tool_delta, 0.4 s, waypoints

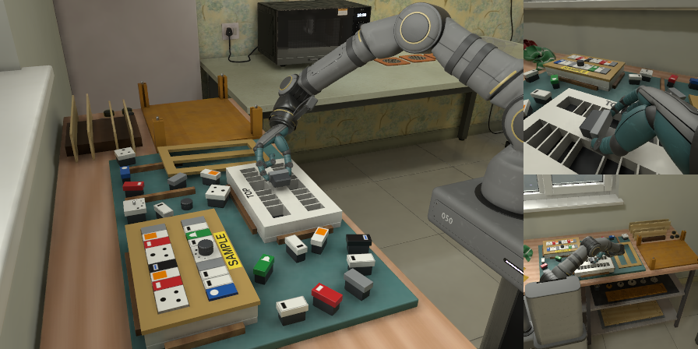R 31 439 847, 25 74 -62, -93 1 -37, 24, tips 13 14 105, 13 64 105, 5 37 56. Base. Camera 1321, 0 46 89, 100 0 0

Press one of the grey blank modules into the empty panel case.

R504505476499460501486t501515497i501485497m500500498
